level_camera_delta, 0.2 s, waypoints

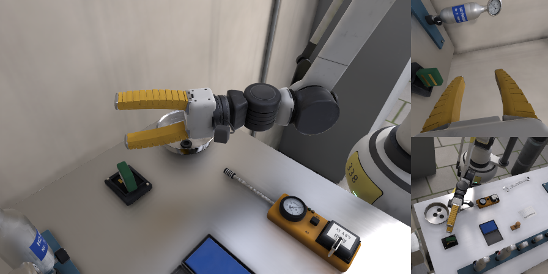R -143 325 387, -98 1 -19, 0 -100 -2, 74. Camera 492, 1 68 74, 100 -2 0

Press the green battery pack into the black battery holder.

R504505501515489501499
